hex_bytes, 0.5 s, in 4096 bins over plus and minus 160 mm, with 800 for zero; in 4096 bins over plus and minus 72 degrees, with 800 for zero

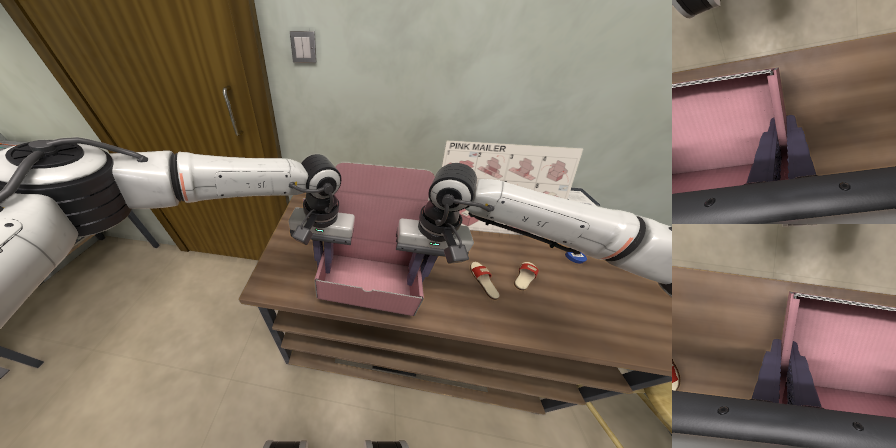R 187 458 299, 1 100 0, -98 1 19, 8. L -29 463 341, 0 100 0, -98 0 19, 8. Base. Head 0 43. Camera 1205, 0 68 73, 100 0 0

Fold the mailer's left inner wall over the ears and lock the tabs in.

7F97F866A8077FE802F217F77FD6867F57FE7FCF1A800800800800800
